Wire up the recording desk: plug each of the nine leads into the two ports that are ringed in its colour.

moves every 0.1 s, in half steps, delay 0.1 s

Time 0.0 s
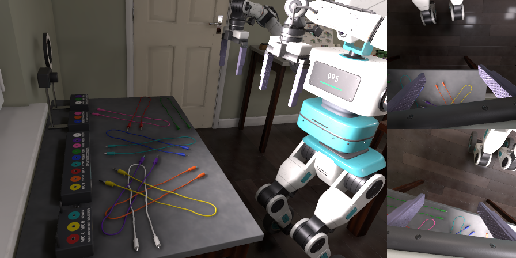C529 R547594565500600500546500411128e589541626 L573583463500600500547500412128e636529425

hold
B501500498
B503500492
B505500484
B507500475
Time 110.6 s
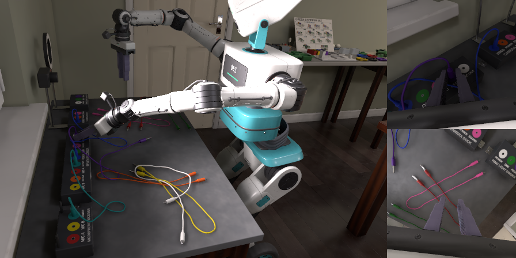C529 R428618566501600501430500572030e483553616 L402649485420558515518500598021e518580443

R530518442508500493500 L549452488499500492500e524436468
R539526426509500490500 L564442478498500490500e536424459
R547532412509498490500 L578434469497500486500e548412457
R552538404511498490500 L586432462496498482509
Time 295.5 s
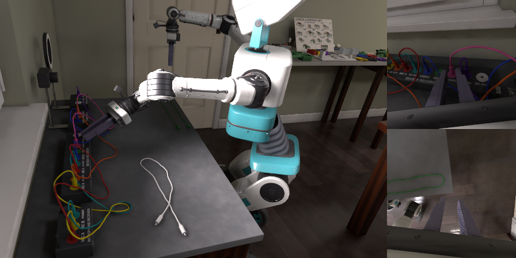C529 R474617644500600501494499600030e548559655 L413643480431549447440501580021e483577453

L578470480522540462509e576452355
L576478463520550461500
L571486457515554460500
L566490452510556462500
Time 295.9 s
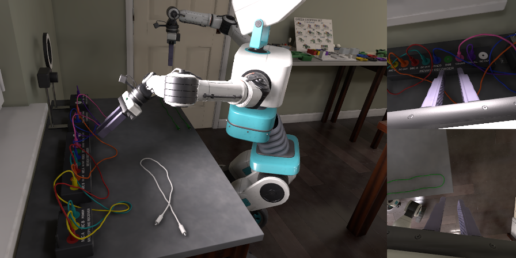C529 R474617644500600501494499600030e548559655 L429638474436574480472501596030e505572421

L563494447505556462500
L559496446501556463500
L556496445498558465500
L557498441494558466500
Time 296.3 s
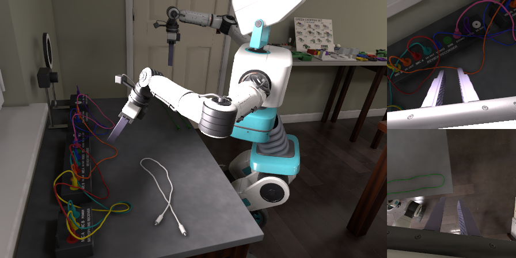C529 R474617644500600501494499600030e548559655 L443636462456590506515501599030e526581406

L555500441490560467500
L554502439486560469500
L554504438483560470500
L552504438480560473500
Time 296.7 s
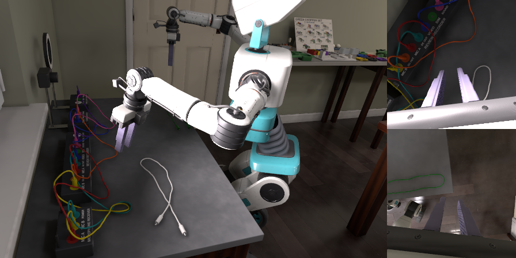C529 R474617644500600501494499600030e548559655 L455636449482598512558500582030e531584404

L551506436476560475500
L552508434473560478500
L552508434472560483500
L552510434471560485500
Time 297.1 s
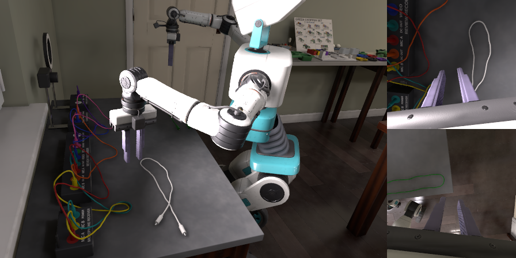C529 R474617644500600501494499600030e548559655 L467638435501600497588501547030e532584403

L550512433470560488500
L550514433469560492500
L550516433469560497500e560544489
L551522430470560498500e582548487
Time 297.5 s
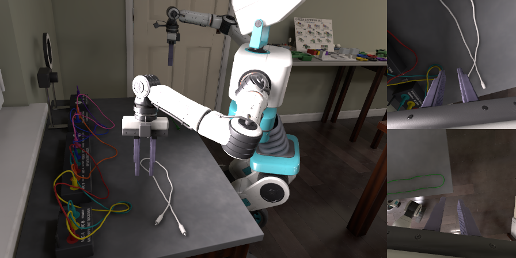C529 R474617644500600501494499600030e548559655 L478641420500596473600501503030e542591401

L549528431471558502500e604534492
L546532434474552503500e616516498
L539534443481542505500e611504506
L526534461488526502500e582506508
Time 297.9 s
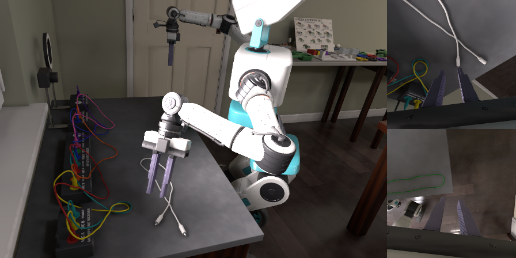C529 R475617644500600501494499600030e548559655 L488648406483590459593501464030e566596401

L514530480494510502500
L504520494498502501500
hold
L500500500500500500500
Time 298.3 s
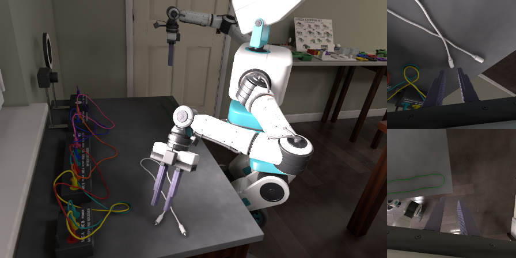C529 R474617644500600501494499600030e548559655 L490652403481588457591500459030e572597402

hold
L500502500
L499518498500496500500
L500536494500492500500
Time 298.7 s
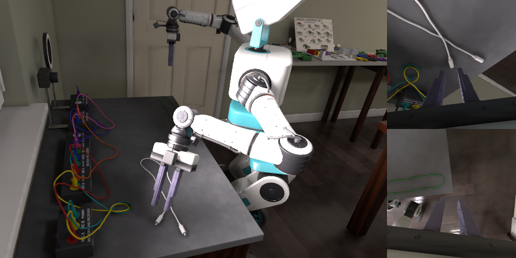C529 R474617644500600501494499600030e548559655 L490654403481588457592500460030e572596402

L500542496500492500500
L501540497e496502500
L502530499500498500500
L500520500
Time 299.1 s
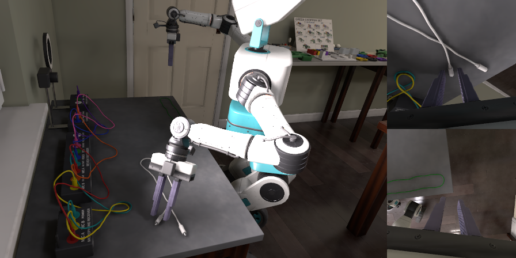C529 R474617644500600501494499600030e548559655 L490662402483588456593500464030e570596401

L500510500
hold
hold
L500502500502500499470
hold
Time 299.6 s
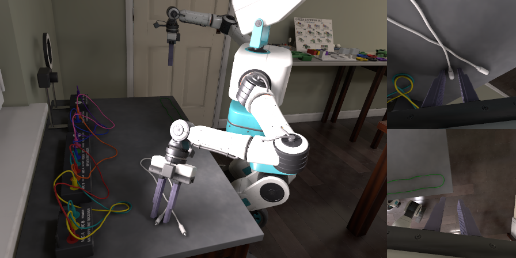C529 R474617644500600501494499600030e548559655 L490663402483588456593500464030e570596401

hold
hold
hold
hold
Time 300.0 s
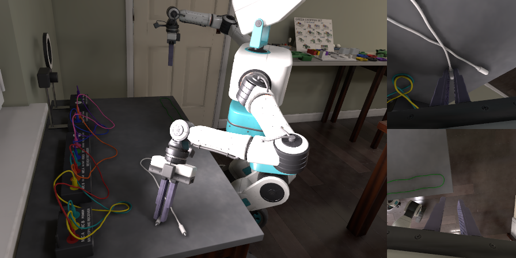C529 R474617644500600501494499600030e548559655 L490663402483588456593500464011e570596401

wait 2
L500484500
L497462503
L489440510504494499500e478504498
L477426524508486497500e449504493
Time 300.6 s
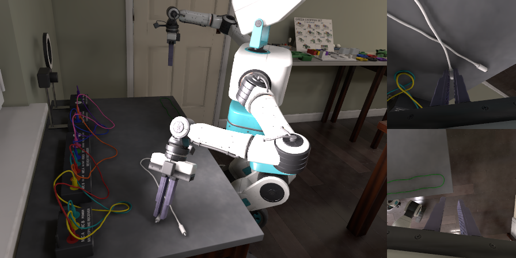C529 R474617644500600501494499600030e548559655 L490657403483589457594500465011e569596401

L458422541518470496500
L443424559528454494500
L434434569532448495500
L431446572535446498500
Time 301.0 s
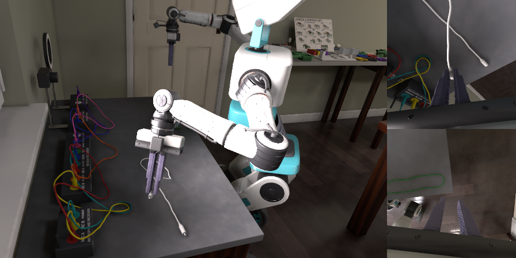C529 R474617644500600501494499600030e548559655 L479640413496595469600501491011e544590401

L433458572536446504500
L433466572535444508500
L432470570535444513500
L432474570533444515500
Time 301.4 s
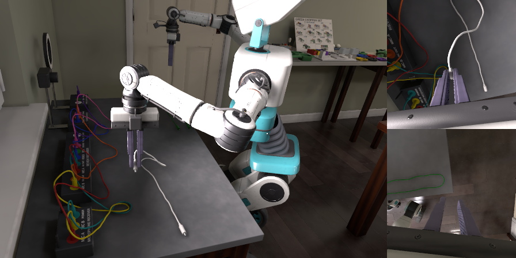C529 R474617644500600501494499600030e548559655 L464631429501600496594500533011e530582404

L434478569533444520500
L433478567530444523500
L433482567527446526500
L434484569526446529500
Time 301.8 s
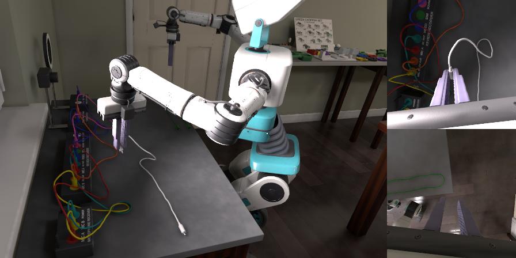C529 R474617644500600501494499600030e548559655 L449626444483597516572501570011e527581405

L434486569522444530500
L431488568518444532500
L432492570515444535500
L434494569511444536500e465486519
